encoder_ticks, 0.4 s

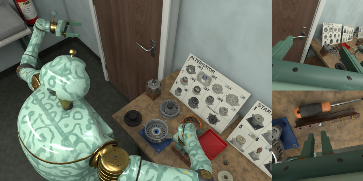R joints 76 52 -104 102 -130 79 33, 413 -274 93, 1 -1 -100, 1 -100 1, 17. L joints -15 59 51 81 -79 94 -87, 383 566 408, 77 -62 -15, -61 -78 12, 110. Torso joints 461. Base. Camera -71 -521 1283, 38 47 -80, 76 -65 -3
2911,2640,868,3213,567,2944,2423,17,1876,2718,2628,2970,1153,3113,1054,110,461,0,0,2048

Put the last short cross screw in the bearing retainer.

2885,2650,866,3191,565,2911,2412,17,1876,2718,2628,2970,1153,3112,1054,110,462,0,0,2048
